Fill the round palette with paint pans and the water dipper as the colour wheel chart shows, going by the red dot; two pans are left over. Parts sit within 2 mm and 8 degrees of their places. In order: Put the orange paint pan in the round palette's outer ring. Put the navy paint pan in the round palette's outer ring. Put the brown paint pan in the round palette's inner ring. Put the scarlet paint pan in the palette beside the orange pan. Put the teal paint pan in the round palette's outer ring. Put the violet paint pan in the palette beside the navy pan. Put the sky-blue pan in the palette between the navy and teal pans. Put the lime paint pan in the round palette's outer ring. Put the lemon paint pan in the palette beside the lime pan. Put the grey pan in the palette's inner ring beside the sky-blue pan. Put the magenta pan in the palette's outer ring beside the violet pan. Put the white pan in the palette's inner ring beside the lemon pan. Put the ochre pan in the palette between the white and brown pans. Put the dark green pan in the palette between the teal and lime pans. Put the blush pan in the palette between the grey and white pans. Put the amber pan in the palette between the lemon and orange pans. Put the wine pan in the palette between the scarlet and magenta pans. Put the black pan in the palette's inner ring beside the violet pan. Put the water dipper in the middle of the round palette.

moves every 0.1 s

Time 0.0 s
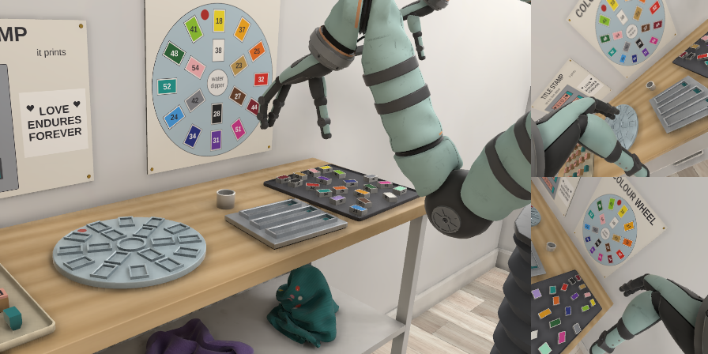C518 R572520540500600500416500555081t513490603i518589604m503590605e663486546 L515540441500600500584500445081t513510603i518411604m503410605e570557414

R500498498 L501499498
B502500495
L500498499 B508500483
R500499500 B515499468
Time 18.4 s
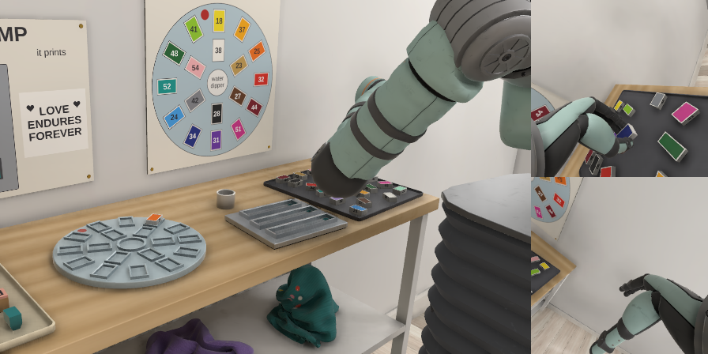C518 R608520575500600500444500583081t513490603i518589604m503590605e695486545 L551582538498600504536504407014t512474604i517448605m503447605e533558448

L486492479500493500500
L481496474500491500500e494506482
L478498469500489500500e494508478
L474499464500487501500e497510473
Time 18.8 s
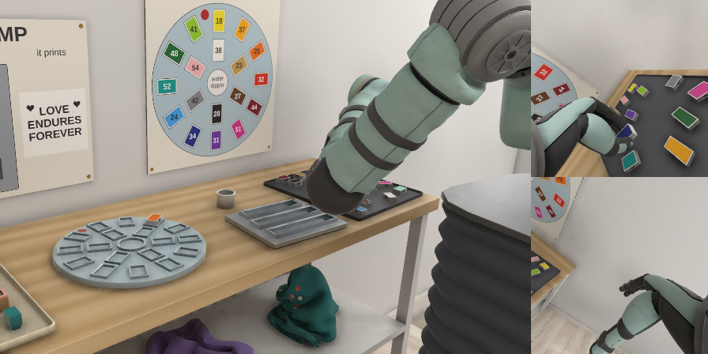C518 R608520575500600500444500583081t513490603i518589604m503590605e695486545 L542581527498600504550505414014t513474604i517448605m503447605e531561439

L471499459499485501500e499511469
L467499454499482500500e500511465
L463500449499481500500e501510462
L461500446499480500500e502509460
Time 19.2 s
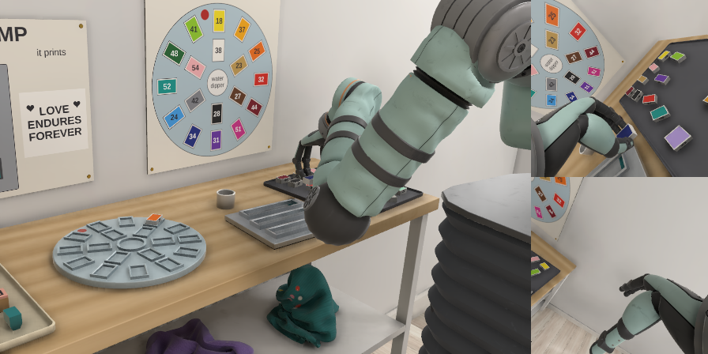C518 R608520575500600500444500583081t513490603i518589604m503590605e695486545 L526581506497600503571504430014t513474604i517448605m503447605e530566423

L460499445500479500500e504507461
L460499444499479501500e504504462
L460500444499479501500e504501463
L459500444499479501500e505500465
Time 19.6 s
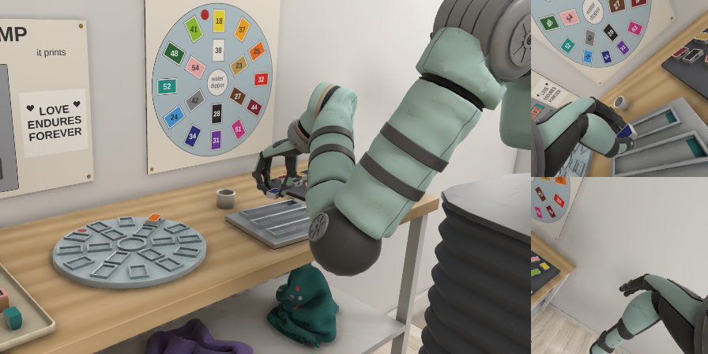C518 R608520574500600500444500583081t513490603i518589604m503590605e695486545 L507581483496600502590504456014t513474604i517448605m503447605e531568404

L459499444499479501500e505498468
L460499444499479500500e504496470
L460499444499479500500e503495472
L460500445499479501500e502494475
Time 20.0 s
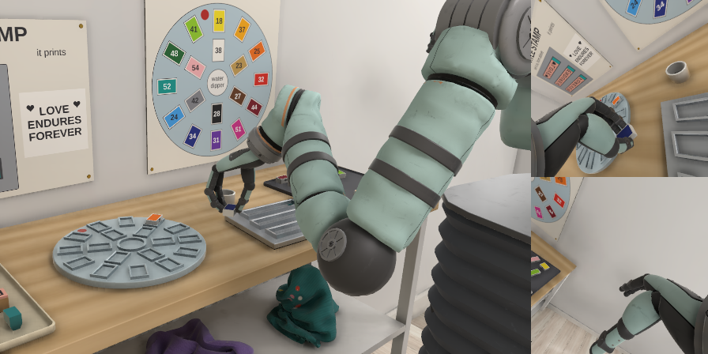C518 R608520574500600500444500583081t513490603i518589604m503590605e695486545 L488581459496600501599504486014t513474604i517448605m503447605e532566390

L462500447499479501500e502494479
L464499450499481501500e500493482
L467499454499483500500e499493485
L471499459499485500500e498494489
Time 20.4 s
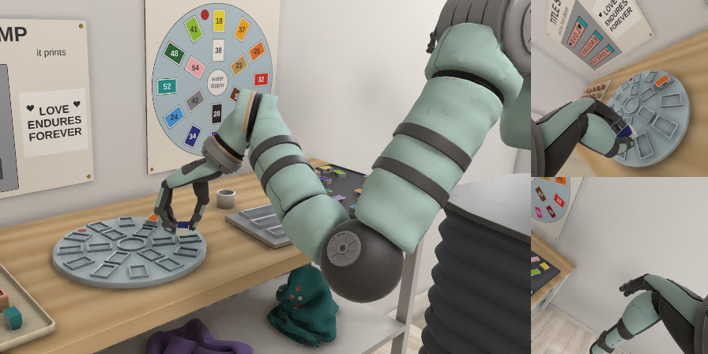C518 R608519574500600500444500583081t513490603i518589604m503590605e694486545 L472581438497600499599503514014t513474604i517448605m503447605e532563381

L475499464499487501500e497495492
L479499470500488501500e497496494
L483499475500490501500
L487502481499493501500
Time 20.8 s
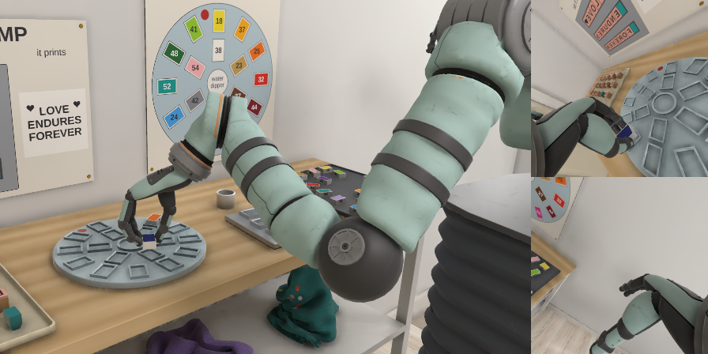C518 R608519574500600500444500583081t513490603i518589604m503590605e694486545 L462581426496600498595504530014t513474604i517448605m503447605e531561378

L491505486499495500500
L494509490500497500500
L497513495500498501500
L499511498
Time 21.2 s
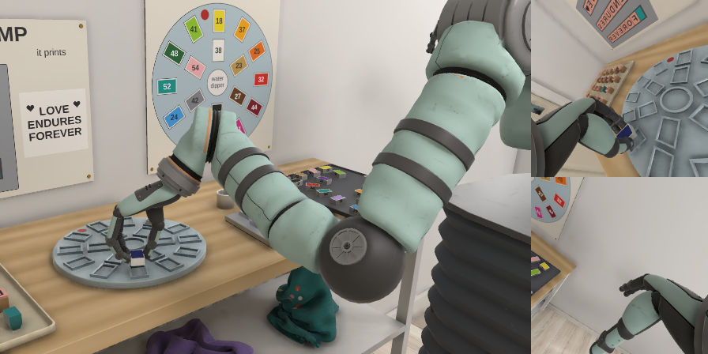C518 R608520574500600500444500583081t513490603i518589604m503590605e694486545 L459586423496600498594505534014t513474604i517448605m503447605e531560377

L501507499
hold
hold
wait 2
L501499500
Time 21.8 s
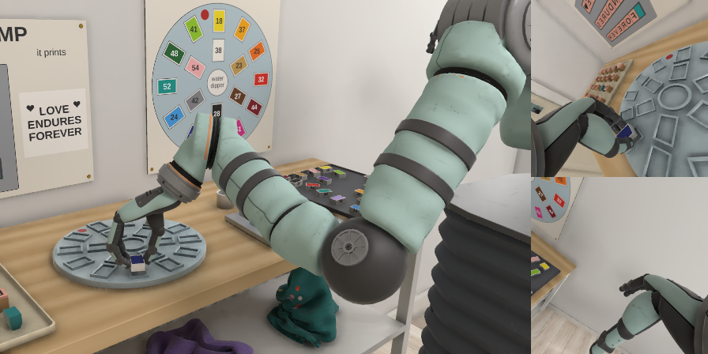C518 R608520574500600500444500583081t513490603i518589604m503590605e694486545 L459588423496600498594505534014t513474604i517448605m503447605e532561376

L501499501
hold
L501498500
hold
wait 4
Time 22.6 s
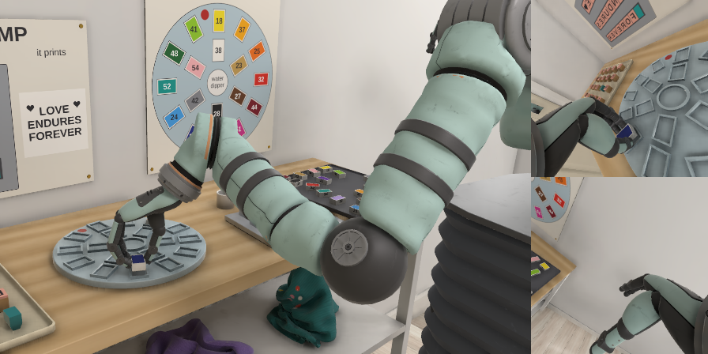C518 R608520574500600500444500583081t513490603i518589604m503590605e694486545 L460588423496600498594505534014t513474604i517448605m503447605e532561377

L501500499502500499500
L501501498503500499500
L501502498
L501503499
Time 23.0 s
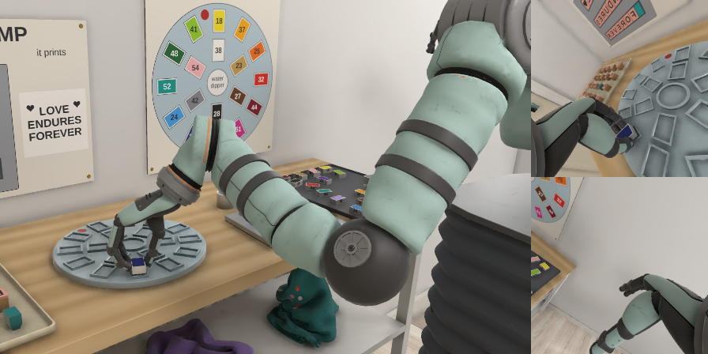C518 R608520574500600500444500583081t513490603i518589604m503590605e694486545 L460589423497600500594503534014t513474604i517448605m503447605e532561376

L501503500
L501502500
L501501499
hold
hold
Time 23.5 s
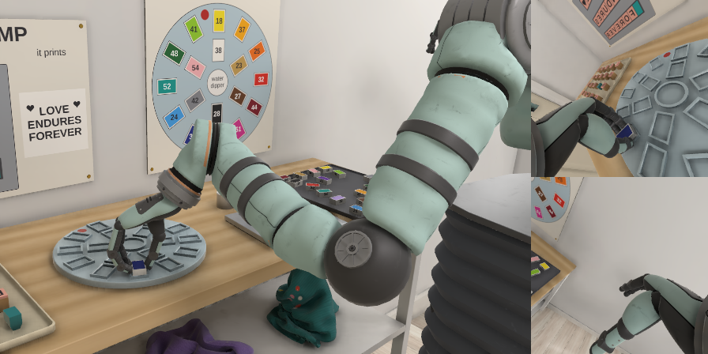C518 R608520574500600500444500583081t513490603i518589604m503590605e694486545 L460590423497600500594503534014t513474604i517448605m503447604e532561376

Lt501492498i500506498m500502499
L501499499t499500500i500501500m500501500
Lt500501500i500499500m500499500
Lt500501500i500498500m500498500
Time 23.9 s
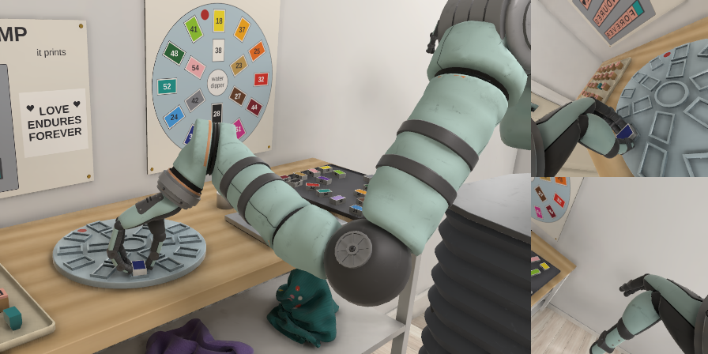C518 R608520574500600500444500583081t513490603i518589604m503590605e694486546 L460590423497600500594503534017t513476605i517447605m503446604e533561376

Lt500502500i500498500m500497500
L500498499t500502500i500497500m500497500
L500496499t500503500i500497500m500496501
L501492500i500497500m500498501e497498499
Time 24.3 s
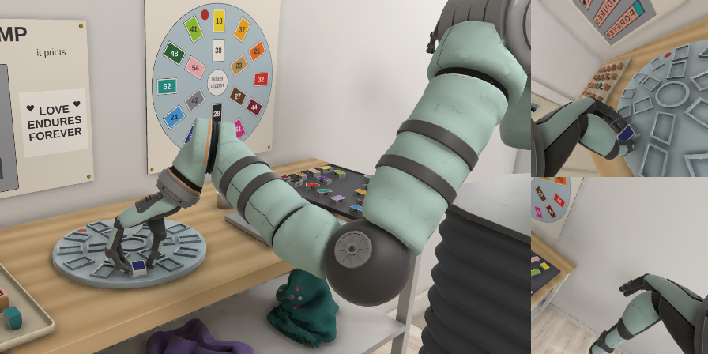C518 R608520574500600500444500583081t513490603i518589604m503590605e694486546 L460589423497600500594503534023t512479604i517443605m503443605e532561376

L502487501500501500500
L504484503500503500500
L508486507500507500500
L513489511500511500500
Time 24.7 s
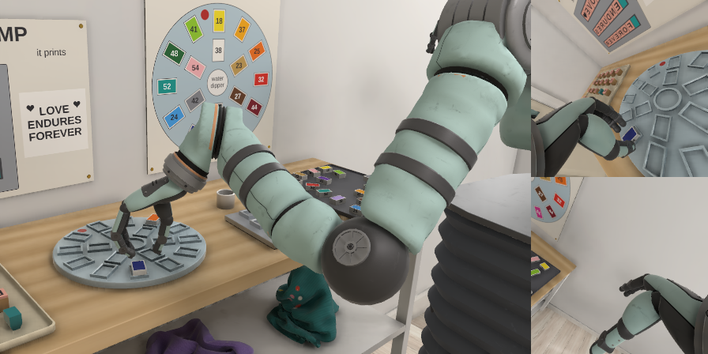C518 R608520574500600500444500583081t513490603i518589604m503590605e694486546 L462584425497600500596503527025t512479604i517442605m503442605e532560375

L519494517500517500500
L524497522500522500500
L529498527500527500500e501490483
L534499532501531500500e499487482
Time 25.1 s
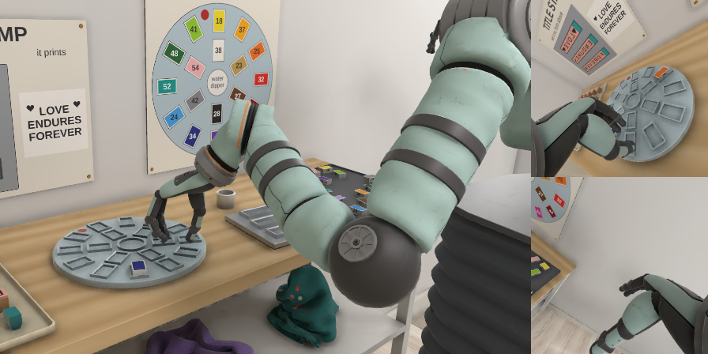C518 R608520574500600500444500583081t513490603i518589604m503590605e694486546 L474583436496600501599504490025t512479604i517442605m503442605e533557369

L540499538501537500500
L545499543500542499500
L548499545500544499500
L549499547501546499500
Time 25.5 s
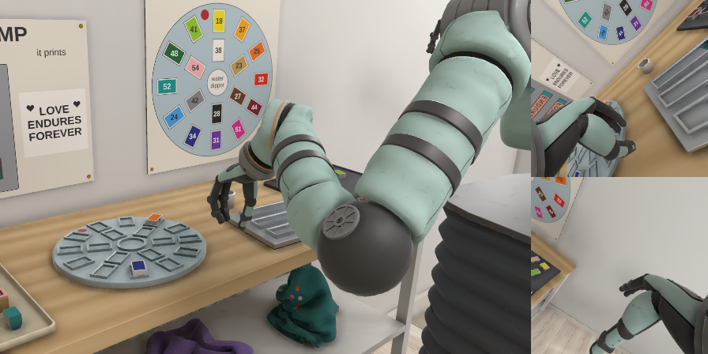C518 R608520574500600500444500583081t513490603i518589604m503590605e694486546 L495583455497600502574503433025t512479604i517442605m503442605e529552366

L550499548501547499500
L550498548501547499500
L549498547501547499500
L549498547501547499500e471498541
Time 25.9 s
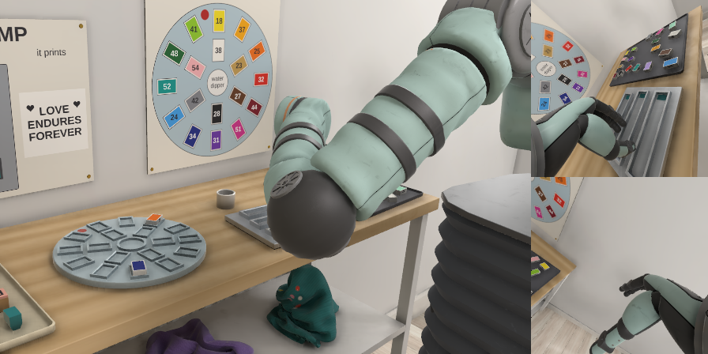C518 R608520574500600500444500583081t513490603i518589604m503590605e694486546 L518583475499600503511503401025t512479604i517442605m503442605e517548375

L549498548501546499500e475502551
L549498548501546498500e478503560
L546498544501543498500e484503563
L542497540501539499500e491503563
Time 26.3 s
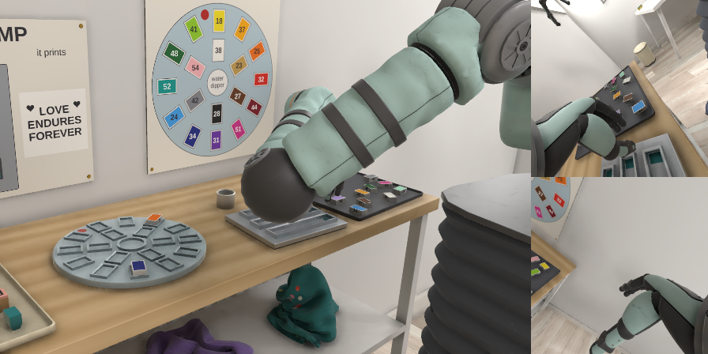C518 R608520575500600500444500583081t513490603i518589604m503590605e694486546 L539583494502600503447503415025t512479604i517442605m503442605e509549401

L537497535501535499500e498502559
L532498530501530499500
L526498524501524499500
L521499519501519500500
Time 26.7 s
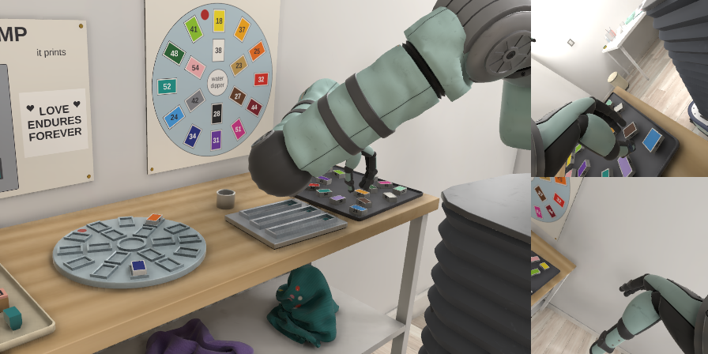C518 R608520575500600500444500583081t513490603i518589604m503590605e695486545 L553583507504600502417504445025t512479604i517442605m503442605e510549424

L515503514501513500500
L509507508500508500500
L504507503500504500500
L502505500
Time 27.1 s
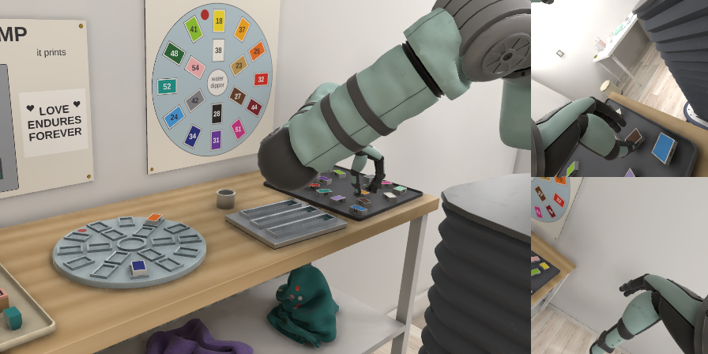C518 R608520575500600500444500583081t513490603i518589604m503590605e695486545 L557587510504600502411504455025t512479604i517442605m503442605e513550432

hold
L500499499
hold
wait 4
L499499498
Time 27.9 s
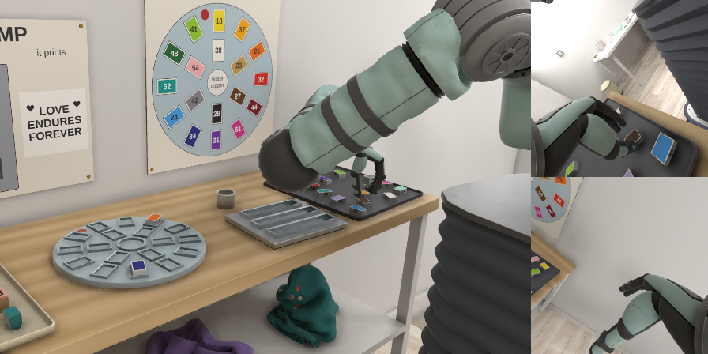C518 R608520575500600500444500583081t513490603i518589604m503590605e695486545 L557587510504600502411504454025t512479604i517442605m503442605e513550432

hold
hold
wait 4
L501504499
L501509500501501500500
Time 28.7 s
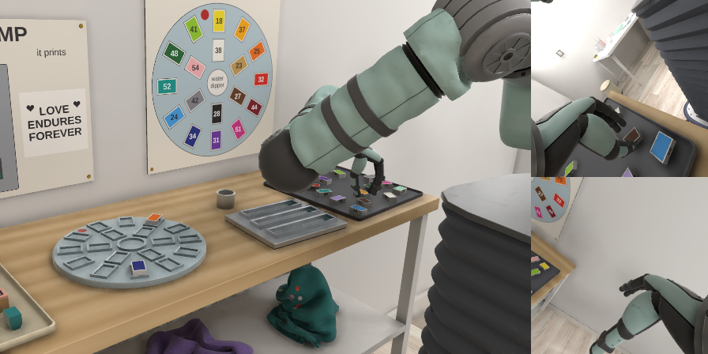C518 R608520575500600500444500583081t513490603i518589604m503590605e695486545 L557588510504600502411504454025t512479604i517442605m503442605e513551431

L501509500
L500507499t500496500i500503500m500503500
L500504499t500494500i500506500m500505500
L500501499m500505500
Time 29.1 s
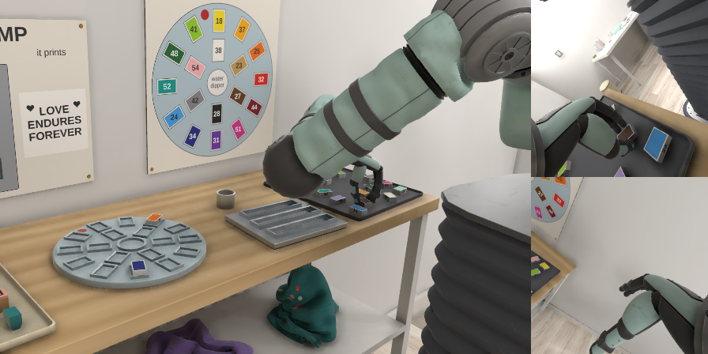C518 R608520575500600500444500583081t513490603i518589604m503590605e695486545 L557592510504600502411505455019t513477605i517445606m503445605e515552431

Lt500495500i500506500m500505500
L500499499t500498499i500503499m500501499
Lt501491497i500506498m500502499
Lt502485495i500509497m500504498
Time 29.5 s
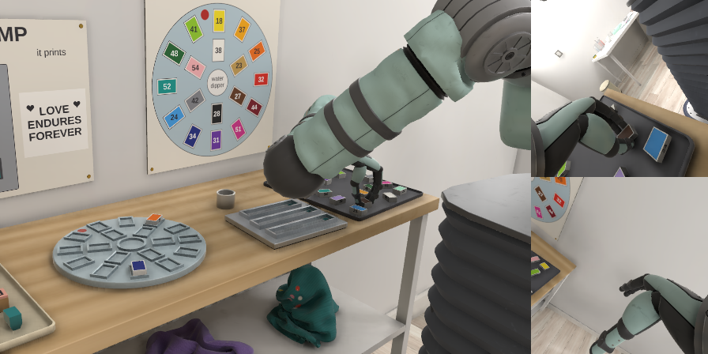C518 R608520575500600500444500583081t513490603i518589604m503590605e695486545 L557592510504600502411504455016t513475604i518447605m503447605e515552431

Lt502483494i500510496
L501496499i499511496m501505498
L500492499t501484495
L499486498
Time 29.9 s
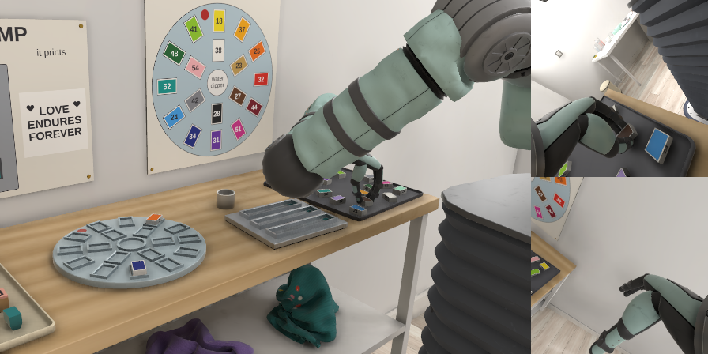C518 R608520575500600500444500583081t513490603i518589604m503590605e695486545 L557591510504600502411504455014t513474604i517448605m504447605e514552431

L498480497500499500500
L493479494500496500500
L488481490500494499500
L480487484500491499500e491496479
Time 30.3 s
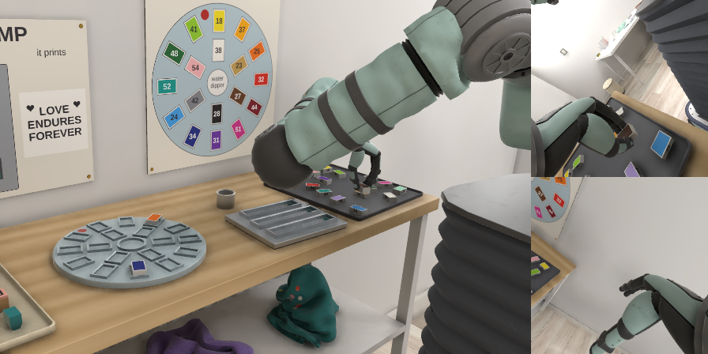C518 R608520575500600500444500583081t513490603i518589604m503590605e695486545 L554583508504600503413505450014t512474604i517448605m504447605e510548428

L473493480500488500500e492498471
L466497475500485500500e491496462
L460498470500482500500e492493455
L454499465499478500500e494490449
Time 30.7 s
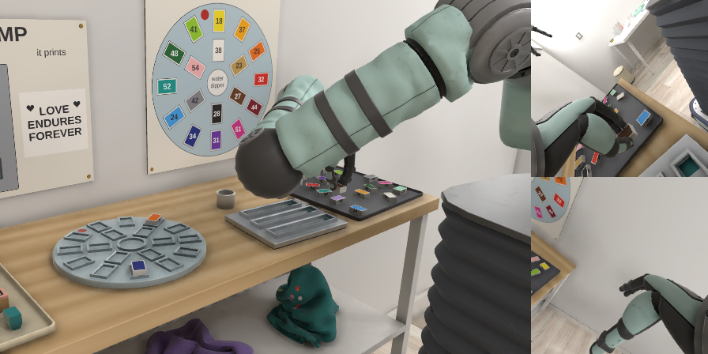C518 R608520575500600500444500583081t513490603i518589604m503590605e695486545 L538581498503600504427505432014t512474604i517448605m504447605e505546411

L449500462499476500500e498488447
L447499461500476500500e501485448
L446499460500475500500e504483451
L445500460500475501500e506482455
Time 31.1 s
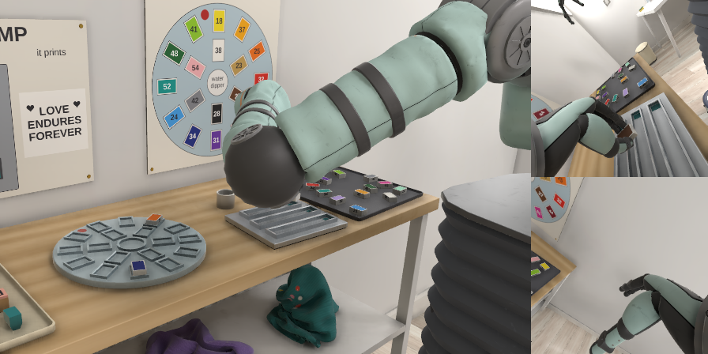C518 R608519574500600500444500583081t513490603i518589604m503590605e695486545 L514581482502600504458505409014t512474604i517448605m504447605e505539387

L445500460500475501500e508483461
L446499460499474500500e509485467
L447499461499475501500
L449500464500476501500
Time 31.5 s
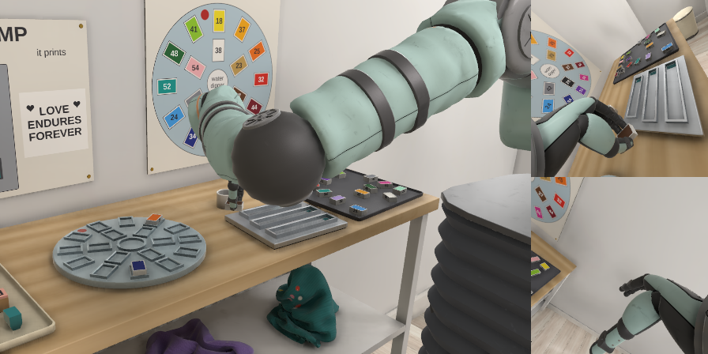C518 R608520574500600500444500583081t513490603i518589604m503590605e695486545 L488581465500600505495505400014t512474604i517448605m504447605e508532371

L454500467500478501500
L461499471499482501500
L468500476499485500500
L475502481500488500500
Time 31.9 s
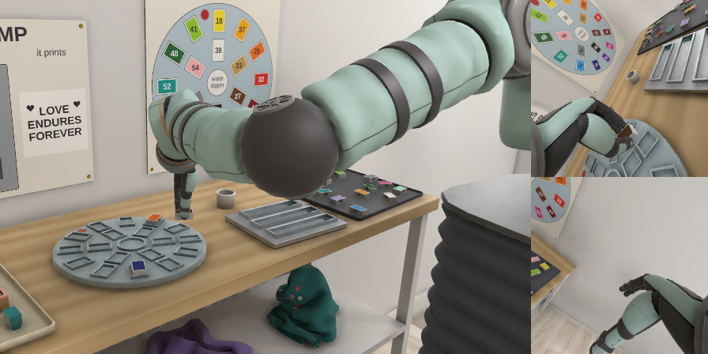C518 R608519574500600500444500583081t513490603i518589604m503590605e694486546 L470581453499600504524504403014t512474604i517448605m504447605e510528366

L482505486500491501500e504506499
L490510492500494501500
L495513496500497501500t503485495m499506498
L498511498
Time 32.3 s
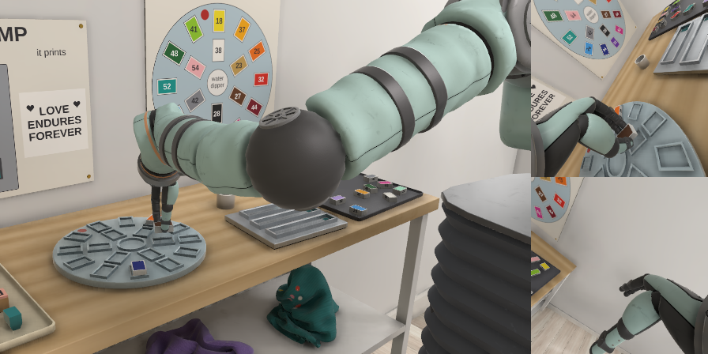C518 R608519574500600500444500583081t513490603i518589604m503590605e694486545 L464586449498600505533505406014t513474604i517448605m504447605e511531366

L501507499
hold
hold
hold
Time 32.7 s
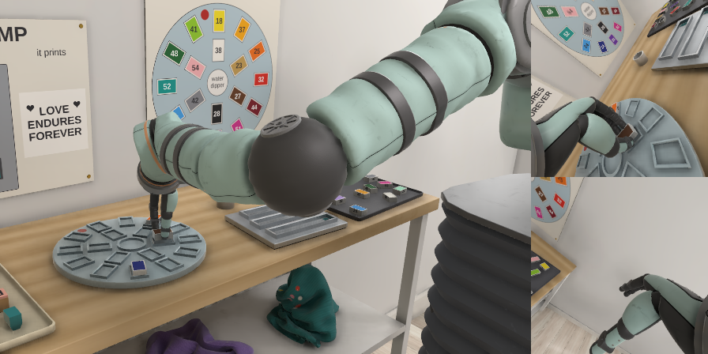C518 R608519574500600500444500583081t513490603i518589604m503590605e694486545 L464588449498600504533505406014t514474604i517448605m503448605e512533366

hold
Lt500484495m501504499
L501498500
hold
hold
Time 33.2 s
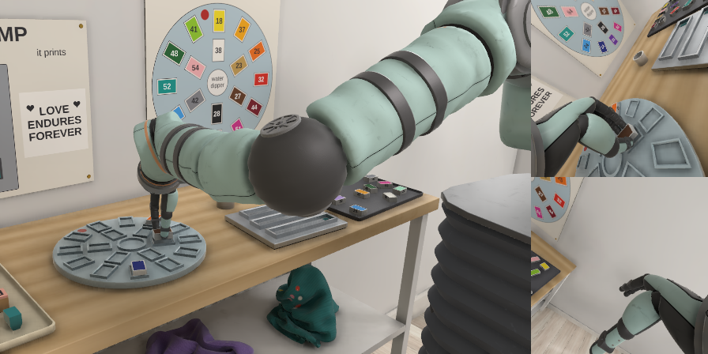C518 R608520574500600500444500583081t513490603i518589604m503590605e694486545 L464588449498600504533505406014t513474604i517448605m503447605e512533366

L501500500499502500500
L501501500499503500500
L501502500500502500500
L502503500
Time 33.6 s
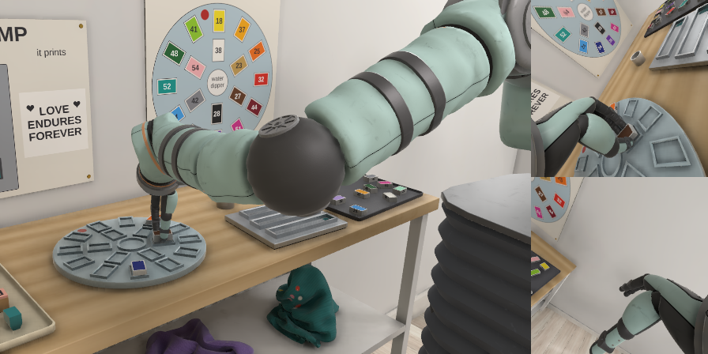C518 R608520574500600500444500583081t513490603i518589604m503590605e694486545 L464589450498600504530504405014t513474604i517448605m503447605e511533367

L501503499m500505497
L501502499
L501501500
hold
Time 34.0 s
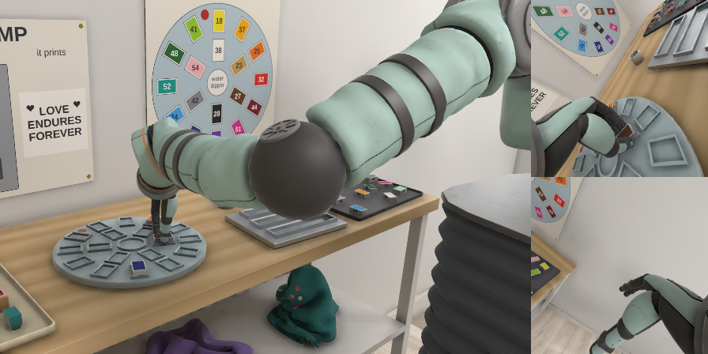C518 R608519574500600500444500583081t513490603i518589604m503590605e694486546 L464590449498600504530504405014t513474604i517448605m503447605e512534367

hold
Lt501492498i500505499m500503499
Lt500501500i500501500m500501500
Li500499500m500499500
Lt500501500i500498500m500498500
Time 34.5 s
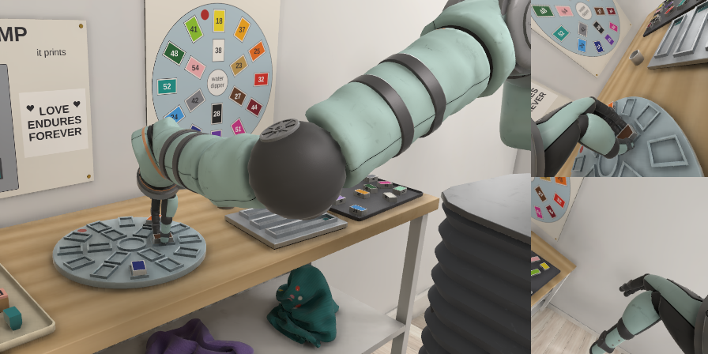C518 R608520574500600500444500583081t513490603i518589604m503590605e694486546 L464590450498600504530504405017t512476604i517446605m503447605e512534367

Lt500502500i500498500m500497500
L501498499t500503500i500497500m500497500
L501495499t500503500
L501492500
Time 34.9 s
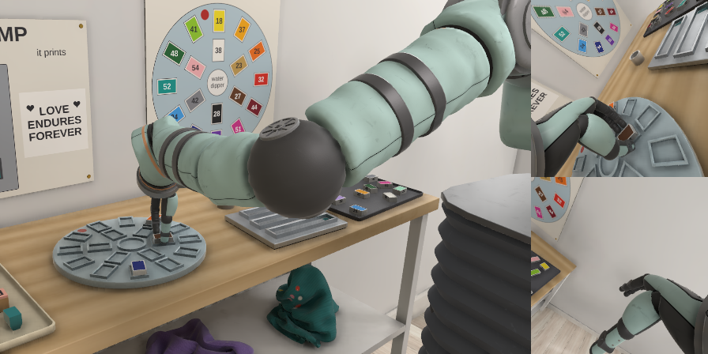C518 R608520574500600500444500583081t513490603i518589604m503590605e694486545 L464589449498600504530504405023t512479604i517443605m503443605e512533367

L502487502i500499500m500499500
L505483505500501500500i500499500
L510485511500502500500
L515490518500502500500m500499500
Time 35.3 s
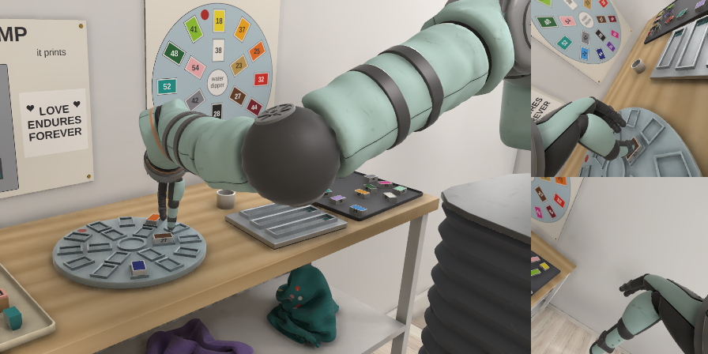C518 R608519574500600500444500583081t513490603i518589604m503590605e694486545 L467584453498600504528504404024t512479604i517442605m503443605e510530367

L521494527500503500500
L528497535500505500500
L534498543500506500500e494518524
L539498550501506500500
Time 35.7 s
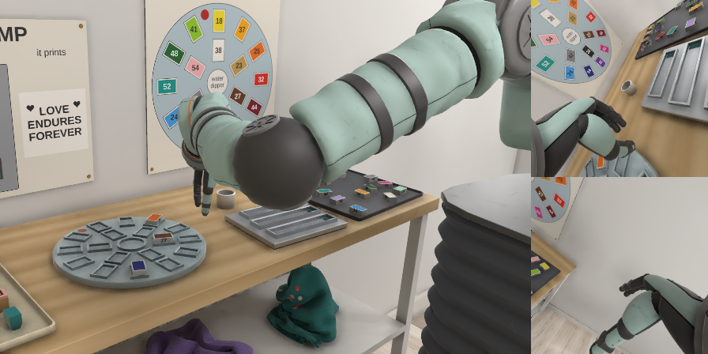C518 R608520574500600500444500583081t513490603i518589604m503590605e694486546 L481583470498600503521504402024t512479604i517442605m503442605e508534374

L543498554501507500500
L544498556501508499500
L544498557501507499500e498524551
L545498557500507500500e502524555
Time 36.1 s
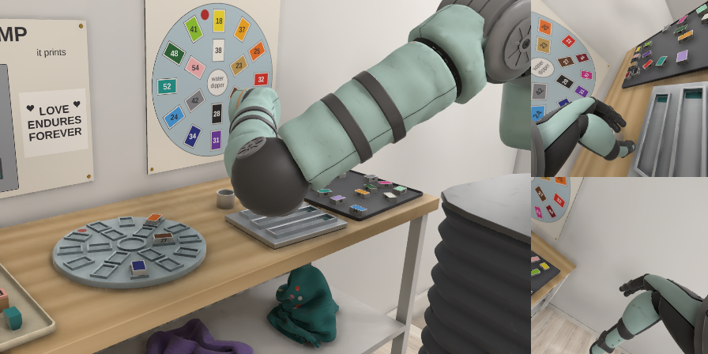C518 R608520574500600500444500583081t513490603i518589604m503590605e694486545 L501583495499600504510504401024t512479604i517442605m503442605e506545394

L545497557500508500500e505519557
L544498556501508500500e508515557
L541498551501507500500e511511553
L536498544501506499500
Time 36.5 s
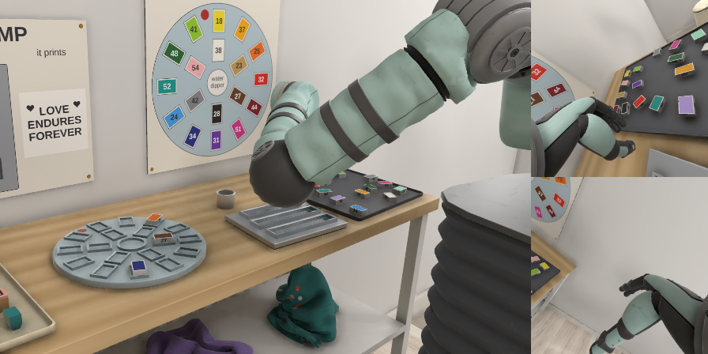C518 R608520575500600500444500583081t513490603i518589604m503590605e695486545 L521583518499600504499504400024t512479604i517442605m503442605e510551419

L529498537501505499500
L523500529501503500500
L516504520501502500500
L511508512
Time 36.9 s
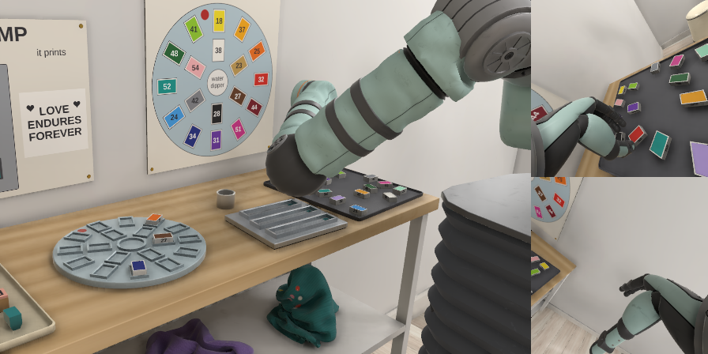C518 R608520575500600500444500583081t513490603i518589604m503590605e695486545 L531585530500600504494504400024t512479604i517442605m503442605e516552433

L505507505500501500500
L501505501
hold
hold
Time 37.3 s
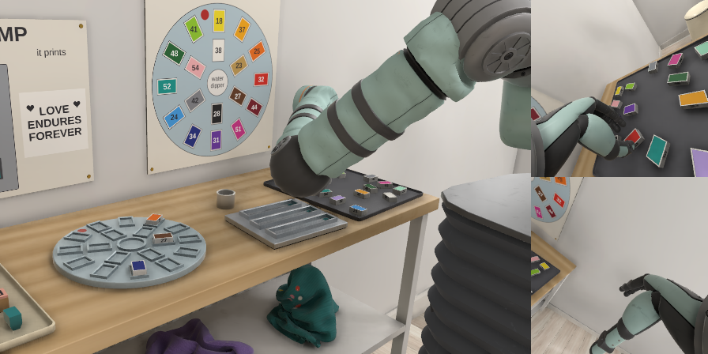C518 R608520575500600500444500583081t513490603i518589604m503590605e695486545 L532587531500600504494504400024t512479604i517442605m503442605e517553435

L500499498
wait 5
L499499498
hold
L500498499
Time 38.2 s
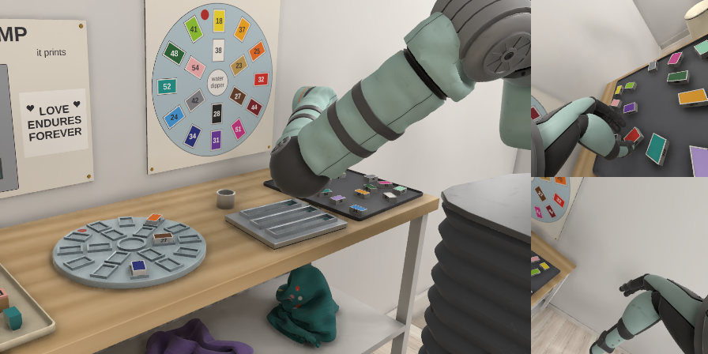C518 R608520575500600500444500583081t513490603i518589604m503590605e695486545 L531587531500600504494504400024t512479604i517442605m503442605e517553434

hold
hold
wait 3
L500504499501500500500
L500509499
